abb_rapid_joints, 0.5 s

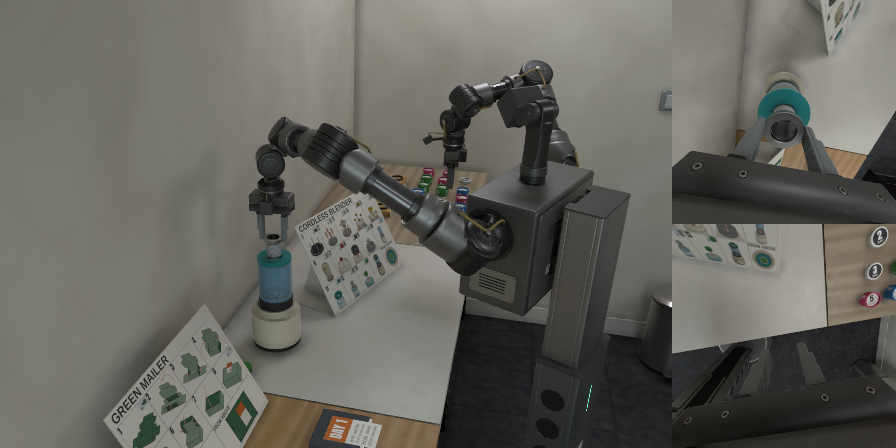R joints 139 42 -125 121 -73 30 -43, 442 -311 324, 0 0 -100, 44 -90 0, 36. L joints 129 26 -136 76 -73 40 -115, 600 348 333, 0 0 -100, -92 -40 0, 50. Torso joints 744. Base. Camera -527 1480 1092, 57 -71 -42, -78 -63 0
T_ROB_R: MoveAbsJ [139.0,41.7,-124.7,121.0,-72.7,30.0,-43.3], vmax, fine, tool0;
T_ROB_R: g_MoveTo 35.9;
T_ROB_L: MoveAbsJ [129.0,26.0,-136.4,75.5,-73.4,39.9,-115.4], vmax, fine, tool0;
T_ROB_L: g_MoveTo 50.5;
Set_torso [743.9];
Set_base [0.0,0.0,0.0];

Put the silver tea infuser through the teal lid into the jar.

T_ROB_L: MoveAbsJ [128.1,26.6,-135.9,76.2,-72.6,38.7,-114.5], vmax, fine, tool0;
T_ROB_L: g_MoveTo 48.8;
